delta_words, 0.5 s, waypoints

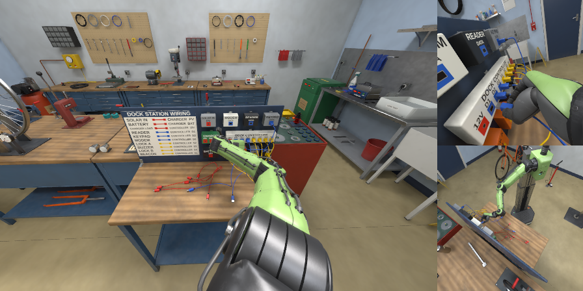R 112 510 726, 6 62 79, 100 -2 -7, 3, tips 17 34 124, 16 59 124, 7 45 62, -10 43 56. Base. Head -60 36. Camera 724, 0 58 81, 100 0 0

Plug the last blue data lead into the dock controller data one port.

R left 2 down 1 away 6 tipnear 1 ccw 1 close 3t501524490i504477490m500499501r500499500 B500500500
